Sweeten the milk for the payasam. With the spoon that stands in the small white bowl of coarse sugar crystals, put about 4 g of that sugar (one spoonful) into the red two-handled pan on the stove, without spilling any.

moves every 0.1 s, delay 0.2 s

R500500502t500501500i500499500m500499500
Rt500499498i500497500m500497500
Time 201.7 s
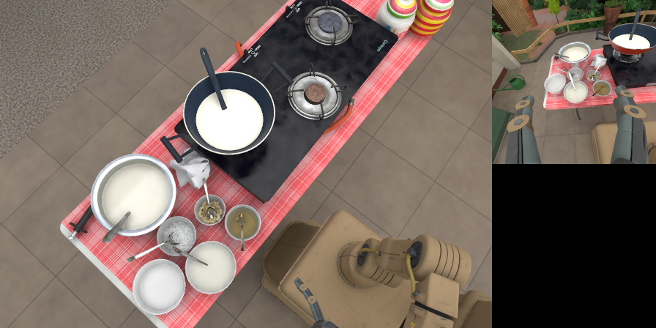C572 R521675232432554550564511576106t500437622i510562623m490562623e580643254

Rt500507502i500485504m500485504
Rt500509503i500480505m500480505
Rt500511503i500480504m500480504
Rt500508502i500480502m500480502
Rt500506501i500480501m500480501
Rt500506500i500480499m500480499
Rt500506500i500480498m500480498
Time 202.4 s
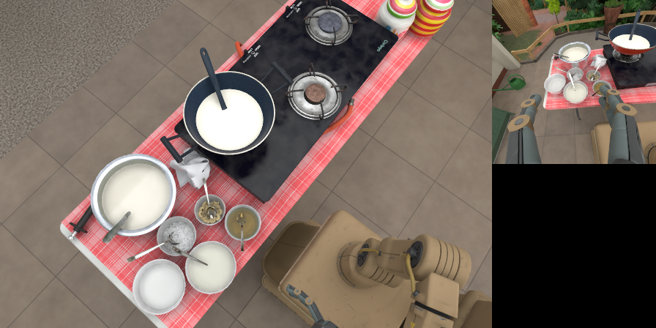C572 R521675232432554550564510576078t500447625i510540628m490540628e580643254

Rt500507499i500481496m500481496
Rt500509499i500481495m500481495
Rt500510499i500485495m500483494
Rt500511498i500489495m500487494
Rt500509498i500493495m500491494
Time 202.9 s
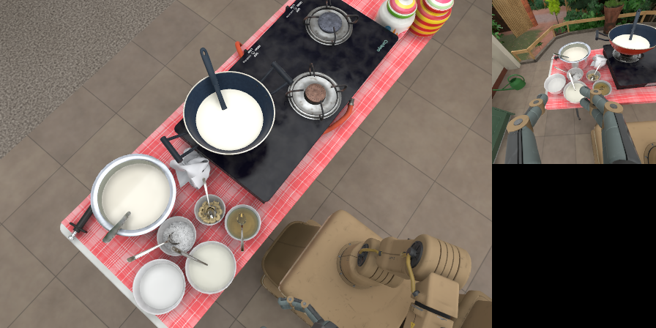C572 R521675232432554550564510576041t500457625i510512625m490512625e580643254

Ri500495495m500494495
Ri500496496m500495495
R500500503m500495495
Rm500496495
Rm500497496
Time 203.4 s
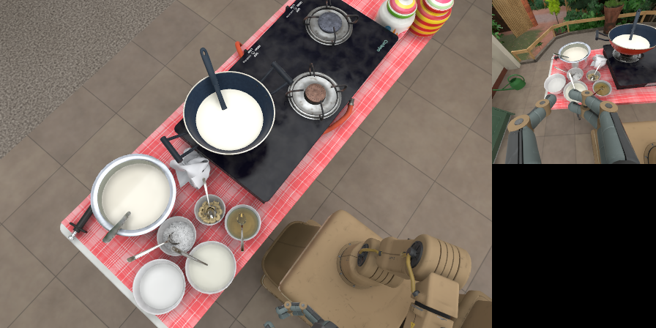C572 R521675232432554550564510576015t500468623i510499618m490497617e580643254

hold
hold
R499499501
R494499501501499501500
R482498499505497503500
R466496497511495504500
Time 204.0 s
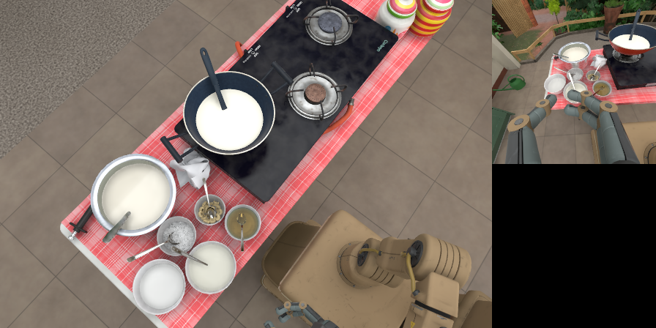C572 R521675233432554550564510576012t500469622i510498617m490493612e580643254

R449496496516492505500
R435500497521489505500
R425508499525487502500
R418520504528484498500
R416534512529482493500
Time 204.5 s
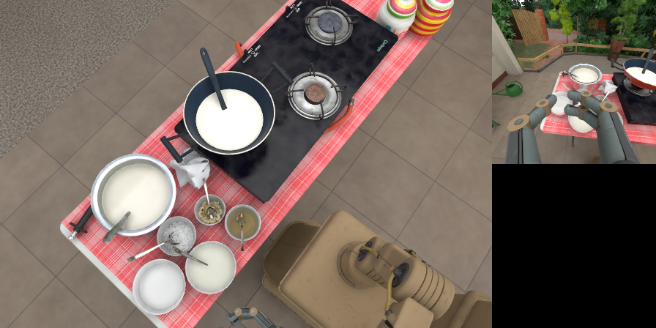C572 R495674230422534553553491584012t500469622i510498617m490493612e572645245

R421551522527481487500
R431566531524480482500
R446575538520481479500
R463577541516483478500
R478573540511486479500
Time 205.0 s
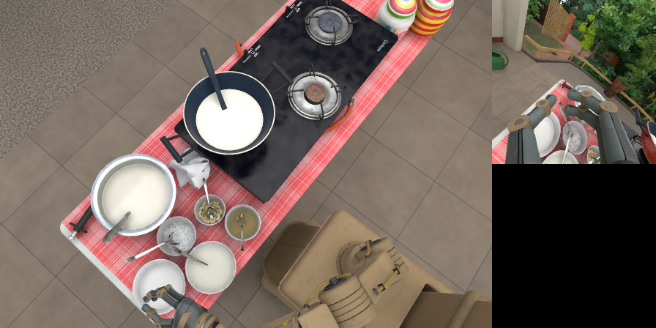C572 R453701240413529540517441579012t500469622i510498617m490493612e547657238

R490561534507489482500
R498543524504493487500
R501524513501496492500
R501509506
hold
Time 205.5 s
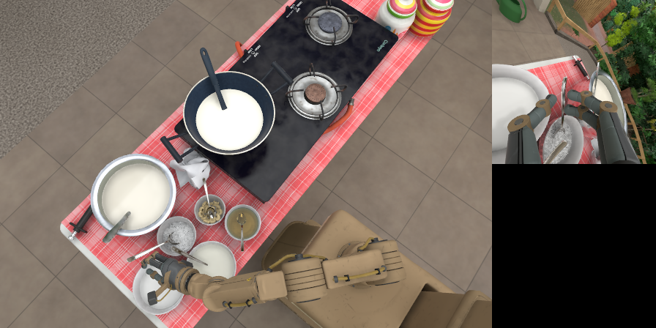C572 R444733257419550529481429568012t500469622i510498617m490493612e532671248

R501499501500500500500
hold
R499502501
R494509503501501500500
R489515506
R487515507501501501500
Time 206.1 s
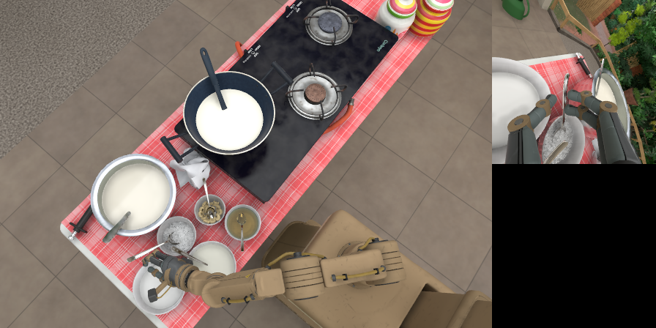C572 R443735258419551529480430568012t500469622i510498617m490493612e531672249

R487512507501501501500
R488509507501501501500
R489508507
R489506508
R490503508
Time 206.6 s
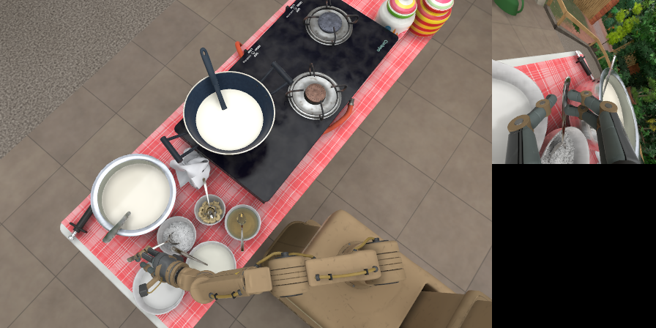C572 R436742261419550532482428567012t500469622i510498617m490493612e526683249

R491502506
R493502505
R495501504
R497500503
hold
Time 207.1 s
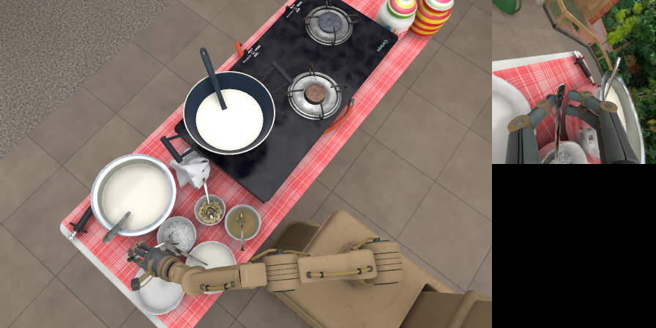C572 R431744264419550532482428567012t500469622i510498617m490493612e524690251

R501500501
hold
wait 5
Rt500511500
Rt500512501
Rt500516498
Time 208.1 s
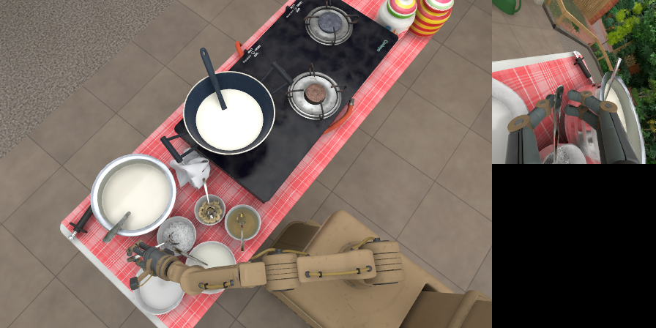C572 R430744264419550532482428567012t500469622i510498617m490493612e524692251

Rt500516497
Rt500517495
Rt500517494
Rt500517492i500497498m500498499
Ri500494497m500495498
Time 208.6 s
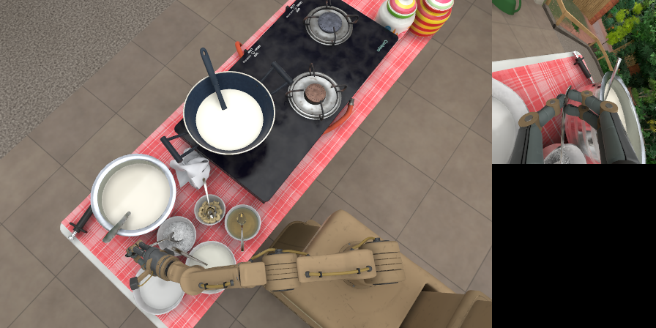C572 R430744264419550532482428567000t500484622i510500618m490494612e524692251

R502499501i500491495m500492496
Rt500515493i500490495
Ri500490494m500491495
hold
hold
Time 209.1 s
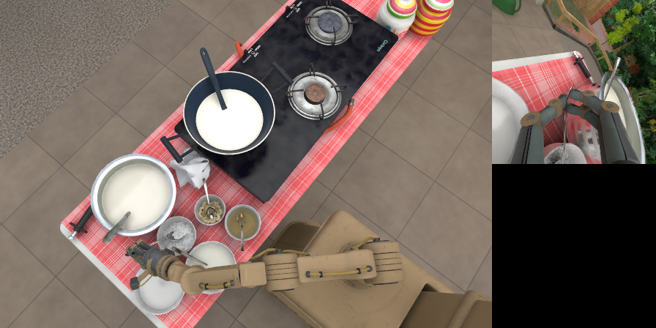C572 R430744264419550532482428567000t500486622i510501618m490496613e524691251

R501498500502501501500
R502496500504503503500
R502493500505504504500
R502490499506504505500
R503489499507504506500
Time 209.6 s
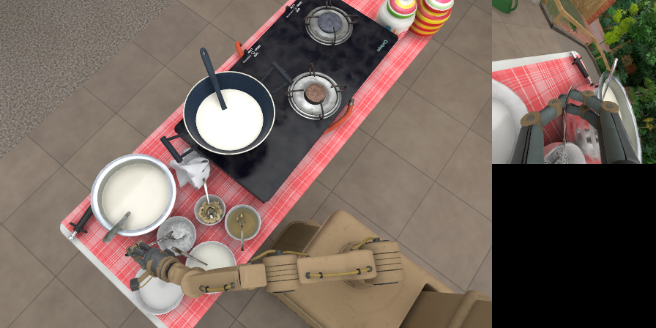C572 R431743264419547535485426565000t500486622i510500618m490496613e524691250

R503488498507504506500
R503487497506502505500
R504486497506501505500
R504486497505500504500
R503487495505498502500
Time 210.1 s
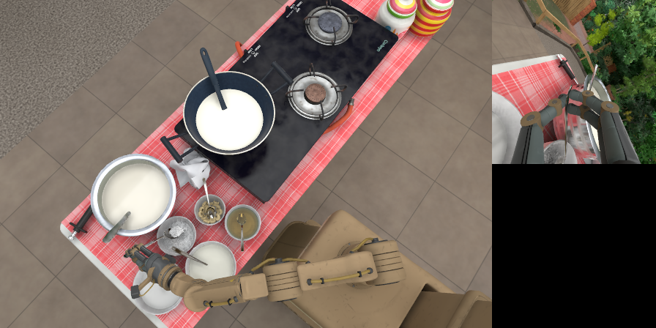C572 R432737263417534545497418557000t500486622i510500617m490496614e525691246

R501491493506496499500
R500495490508494495500
R499499488510493491500
R498503488512492489500
R498505488512492488500
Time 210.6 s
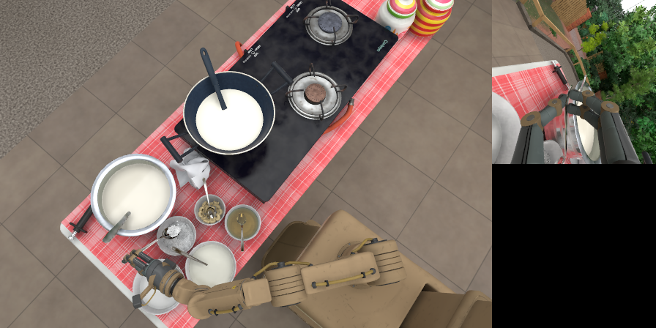C572 R432731259415528544495411546000t500486622i510500617m490496614e526687245

R500505489511493488500
R501506490511493488500
R502507492512493488500
R502508493513494488500
R503508493513494488500
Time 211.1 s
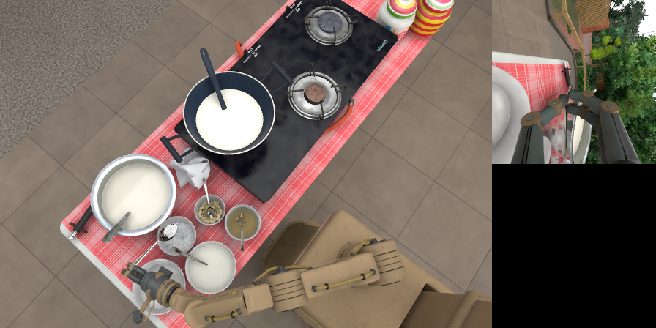C572 R432734252416537539470408523000t500486622i510500617m490496614e526689242

R503507496511495491500
R503505498508497494500
hold
R502501501501500499500
hold
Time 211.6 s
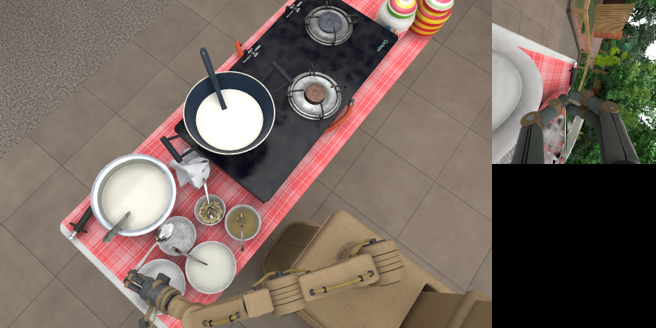C572 R433738249420544541452412500000t500486622i510500617m490496614e526693240

hold
R501499501
hold
hold
hold
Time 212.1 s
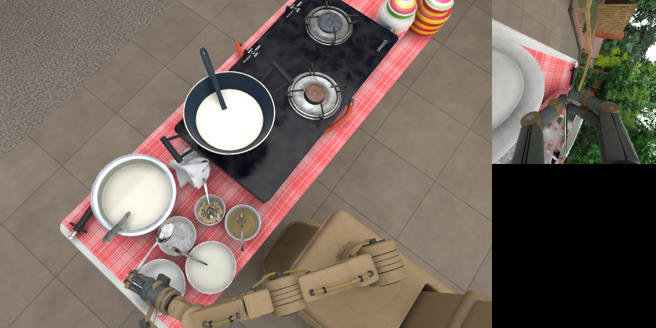C572 R433738249420544541451413499000t500486622i510500617m490496614e526693240

hold
hold
hold
hold
R504493504
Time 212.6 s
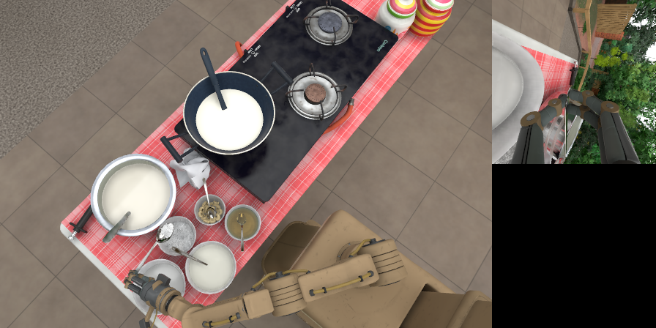C572 R433738249420544541451413499000t500486622i510500617m490496614e526693240

R507486507501501499500
R511476512501503499500
R515467517501505500500
R519461522502506500500
R521459525502506499500
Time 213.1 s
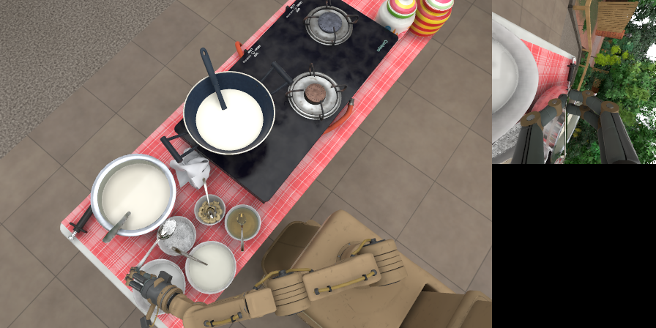C572 R435732251421544543451413499000t500486622i510500617m490496614e527685241

R521459527502507499500
R522460529502508500500
R523464532501508500500
R523468535501508499500
R521477538501509499500
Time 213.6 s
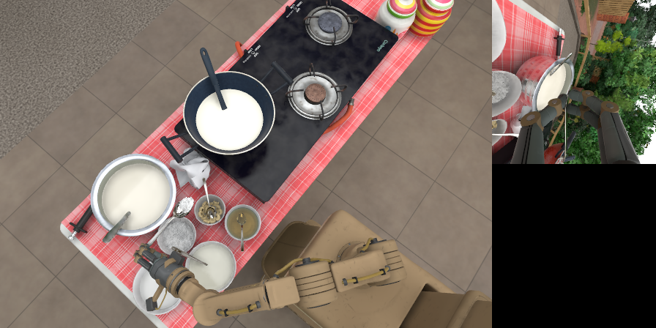C572 R446710265427543553450413502000t500486622i510500617m490496614e536665246

R519486540501510500500
R515492546501511500500
R512496551500512500500
R509498553500513500500
R507498553500513500500
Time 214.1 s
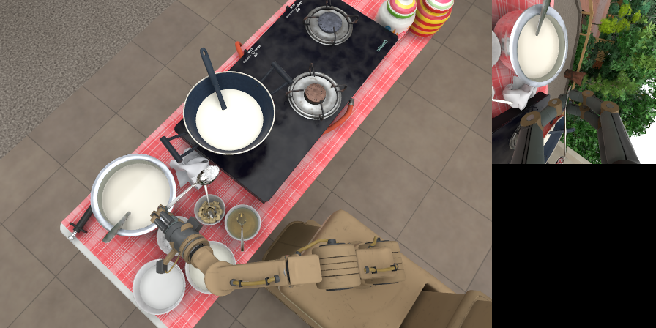C572 R457699286437543565451413510000t500486622i510500617m490496614e543657254

R506499553500512500500
R506499553500511500500
R506498551500509501500
R506498546500507502500
R506497538499504504500
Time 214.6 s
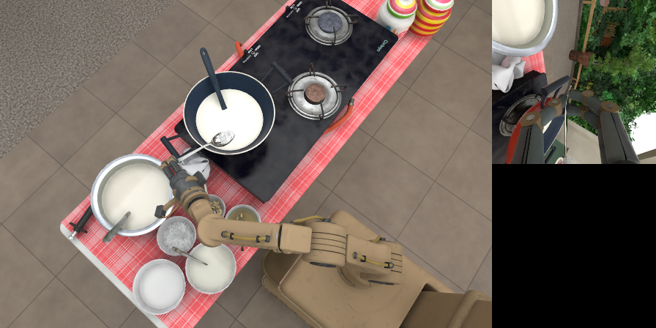C572 R461698315453544577454414521000t500486622i510500617m490496614e539661264

R505495531498502507500
R504493525496501511500
R504492522495500514500
R505491516494500515500
R506489511494501515500
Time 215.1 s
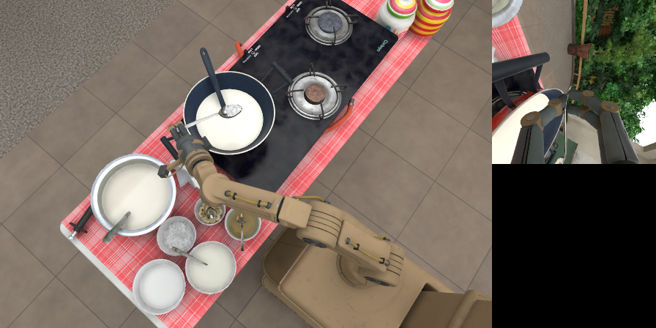C572 R464696335454542578466410528000t500486622i510500617m490496614e539663272

R506489510495503515500
R505489510495505515500
R505489512495508515500
R506489514496510515500
R507491514496511515500
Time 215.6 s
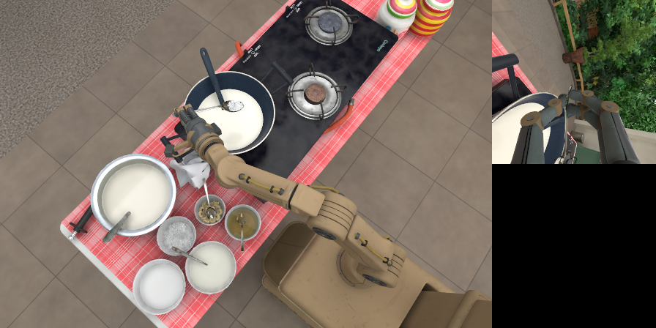C572 R466690342445535576494408539000t500486622i510500617m490496614e544660275

R508491513497511515500
R509492513498512514500
R510492513498512514500
R511492512499512514500
R512493510500512514500
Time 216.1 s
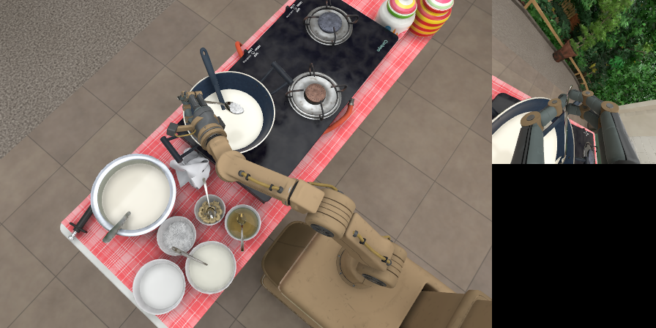C572 R470685349453526584528414543000t500486622i510500617m490496614e543661277

R513493509501512514500
R515492508501512514500
R515493507501512514500
R516494505502512514500
R516496504503512514500
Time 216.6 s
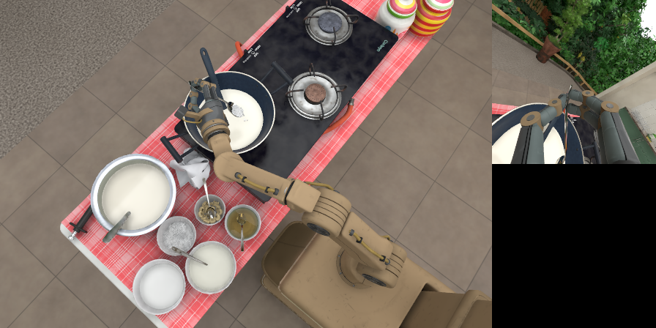C572 R477680354468516593559427533000t500486622i510500617m490496614e542663277

R516496503504513513500
R516497502504513513500
R516497500504513513500
R516498498505512512500
R514499497505511511500
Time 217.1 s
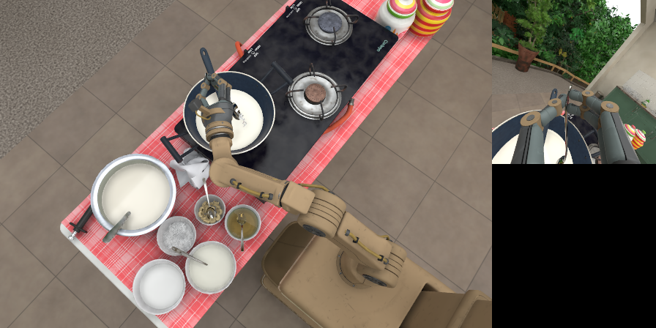C572 R486677356487504599582444513000t500486622i510500617m490496614e540665277

R511500498504509508500
R508500499503507505500
hold
hold
hold
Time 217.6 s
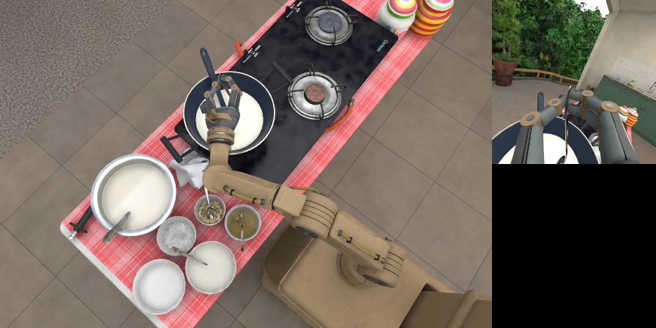C572 R493677355506496600591460493000t500486622i510500617m490496614e537668277

hold
hold
hold
hold
hold
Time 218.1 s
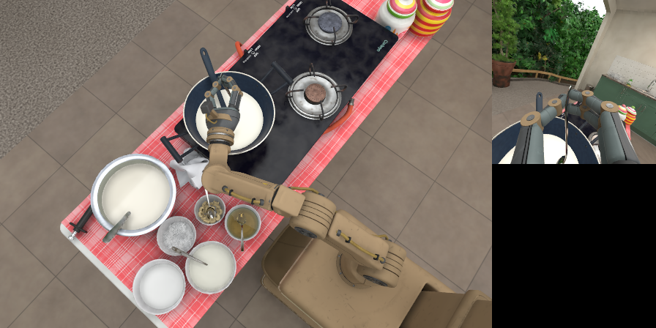C572 R493677355507495600591460492000t500486622i510500617m490496614e537669277

hold
hold
R496495498499497498500
R490490494497493496500
R484486489496490493500
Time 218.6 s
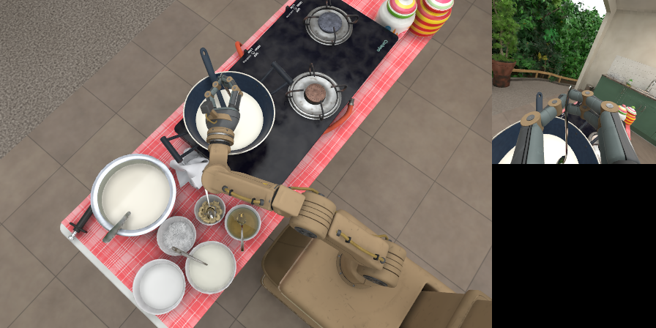C572 R493677355507495600591460492000t500486622i510500617m490496614e537669277

R480484485496487490500
R477486482496486489500
R476489479496486489500
R474495476497486489500
R472502473497486488500
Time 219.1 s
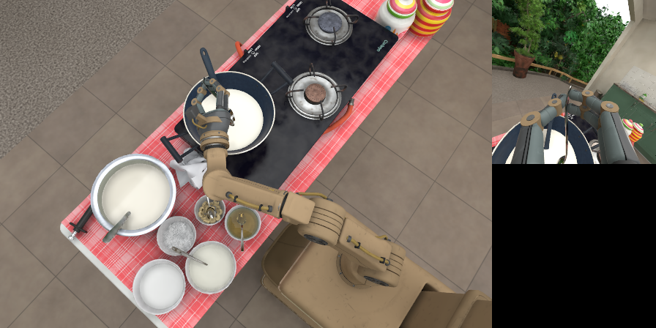C572 R483670348487503599584447513000t500486622i510500617m490496614e540663272

R471506468497487487500
R470508465498488487500
R470509463499488488500
R470510462499488488500
R472510461499488488500
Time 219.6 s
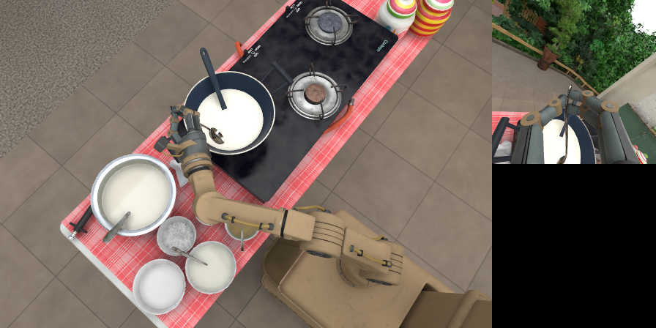C572 R467671330465513593563431534000t500486622i510500617m490496614e539662266

R474510460500488489500
R476511459500487491500
R478513458500486492500
R482517459500486493500
R484522460500485494500
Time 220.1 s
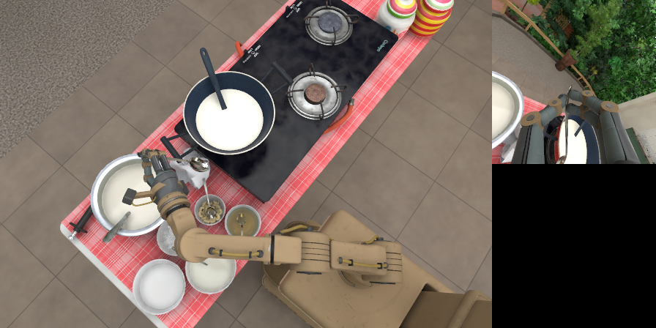C572 R451677307449523583538420546000t500486622i510500617m490496614e534667259

R486527462500485495500
R488531464500486495500
R490534466500486496500
R491537467501487496500
R493538469501487496500
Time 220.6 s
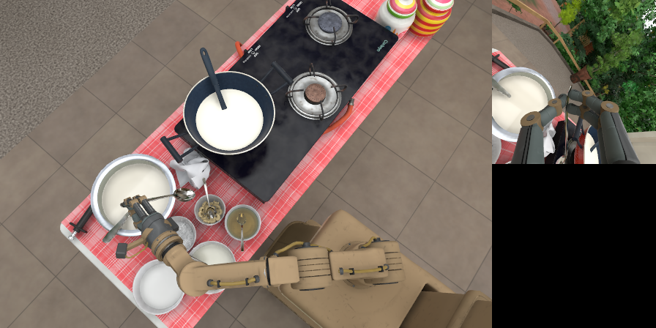C572 R442690284431528567515416552000t500486622i510500617m490496614e534667252

R494539470500487496500
R495541472500487496500
R496542473500487497500
R498542477500487497500
R500541480500488497500
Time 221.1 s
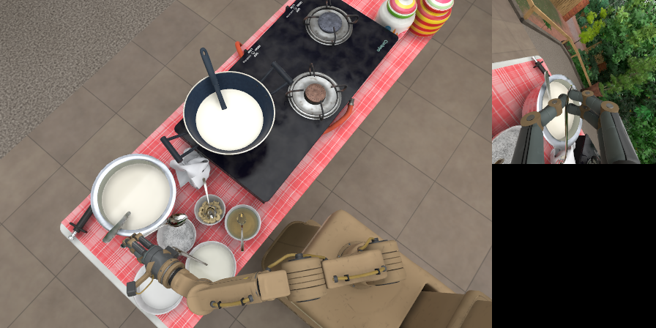C572 R437712266419532549497414551000t500486622i510500617m490496614e531672248

R502539485500489497500
R503536489500491497500
R503531493500493498500
R502525496500494499500
R501518499
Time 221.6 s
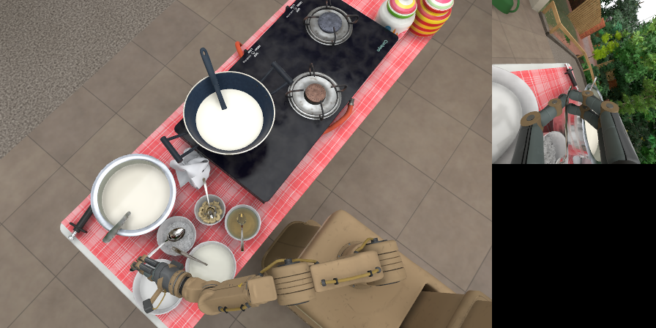C572 R437735255412536531482414548000t500486622i510500617m490496614e528680246

R501512501
R501508501499500499500
R501506501
R501505501
hold
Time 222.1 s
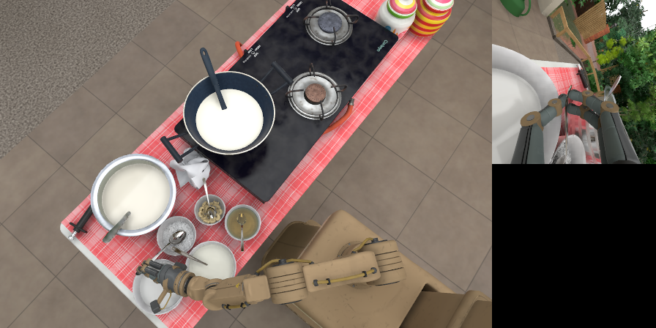C572 R438744253411538527478415548000t500486622i510500617m490496614e526686246

R500500501
hold
hold
hold
R501500501t500499500i500515506m500508506
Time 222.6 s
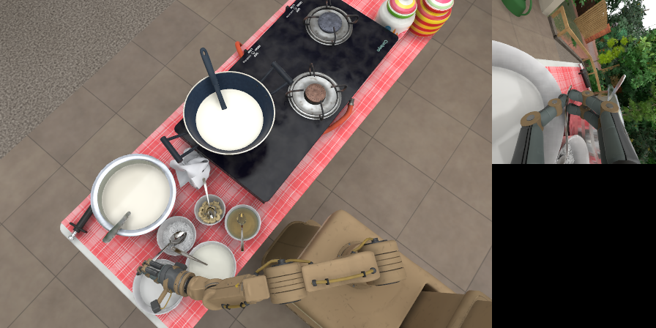C572 R438746253411538527478415548000t500486622i510500617m490496614e526687246

Rt500492500i500525506m500527510
Rt500487500i500532506m500538510
Rt500489500i500519502m500529505
Rt500495500i500506500m500510501
Ri500497500m500498499
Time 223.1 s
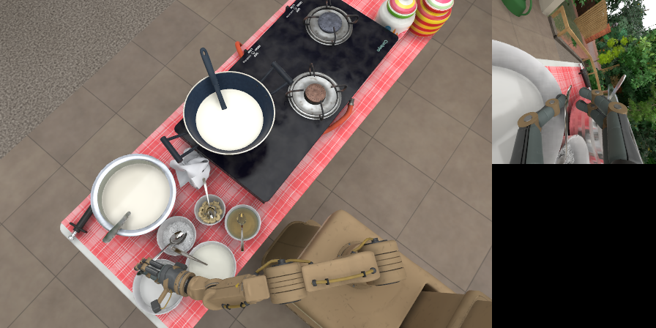C572 R438746253411538527478415548022t500480622i510519623m490515623e526687246

Rt500501500i500496500m500495499
hold
Rm500498500
hold
R502500500
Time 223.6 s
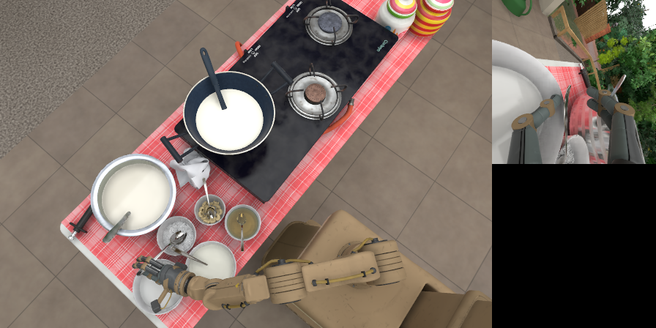C572 R438746253411538527478415548034t500475622i510523623m490524623e526687246

R503500499
R505499497
R507497495
R509496494
R512492495
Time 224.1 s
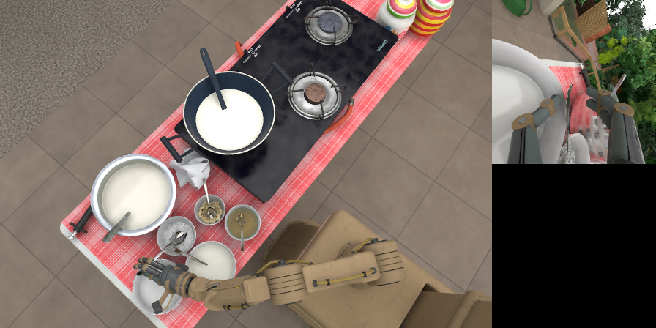C572 R439746253411538527478415548033t500476622i510523623m490523623e526686245

R516486495
R519479495
R519473495
R517470496
R513472497
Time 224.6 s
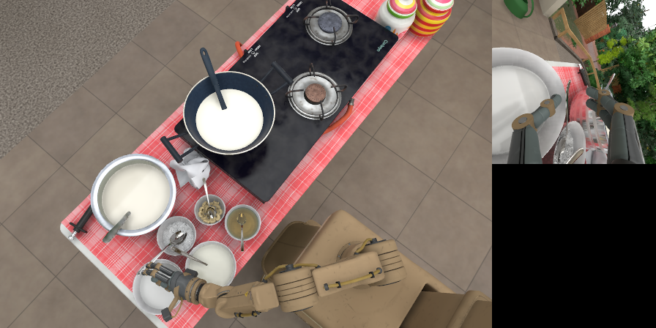C572 R446739249411538526478415548033t500476622i510523623m490523623e530677243

R507483499
hold
R500499501
hold
hold
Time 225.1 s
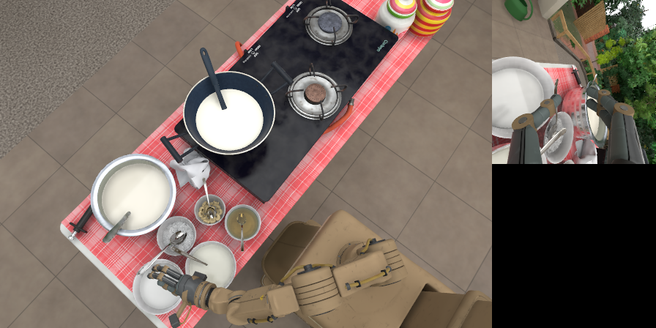C572 R452728247411538526478415548033t500476622i510523623m490523623e536667243

R504488500t500498500i500503500m500502500
R507476499t500492500i500508500m500508500
R508472499t500487500i500514500m500514500
R507473500t500483500i500517500m500518500
R505478500t500482500i500519500m500519500
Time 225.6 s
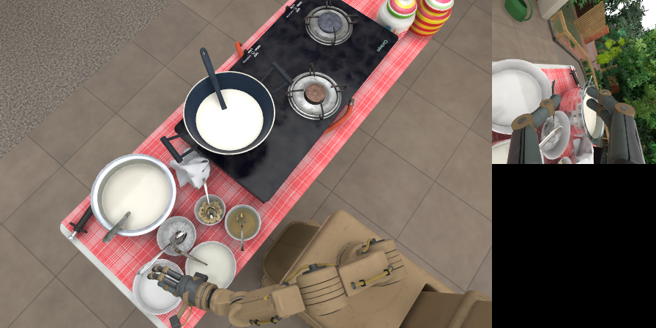C572 R454723247411538526478415548037t500474622i510525623m490525623e539663243

R504484500t500480500i500519499m500519499
R502491500t500481500i500519499m500519499
Rt500482500i500516500m500516500
Ri500512500m500512500
Ri500506500
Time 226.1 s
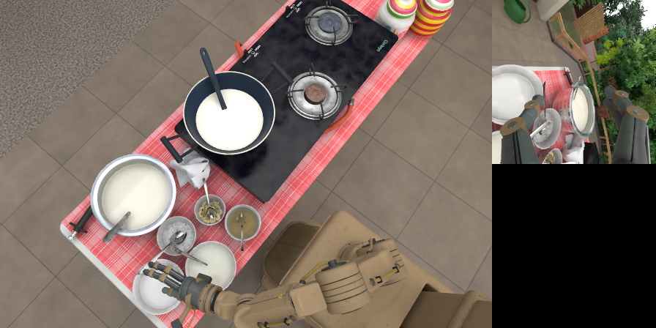C572 R456713246411538526478415548090t500447623i510551623m490551623e545657245

Rt500499500
Rt500501500
hold
R500500502
hold
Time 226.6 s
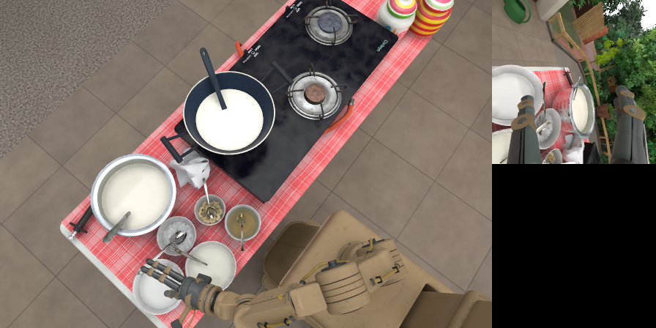C572 R456713246411538527478415548106t500436623i510563623m490563623e545657245

hold
R500500501
hold
hold
hold
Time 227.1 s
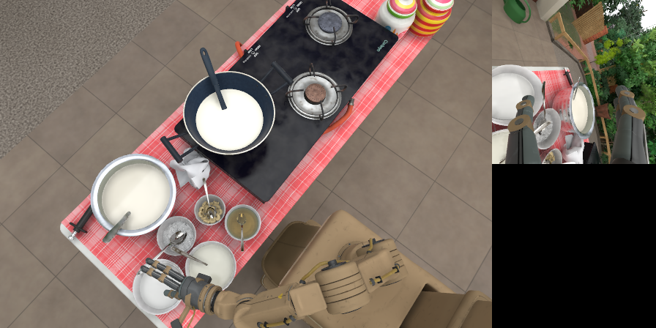C572 R456713246411538527478415548106t500437622i510563623m490563623e545657245

hold
hold
hold
hold
hold
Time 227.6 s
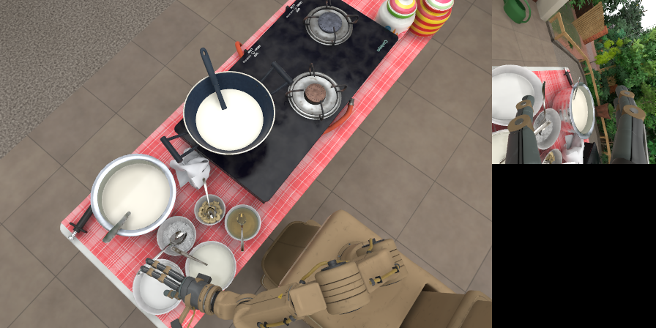C572 R456713246411538527478415548106t500437622i510563623m490563623e545657245

hold
hold
hold
hold
hold
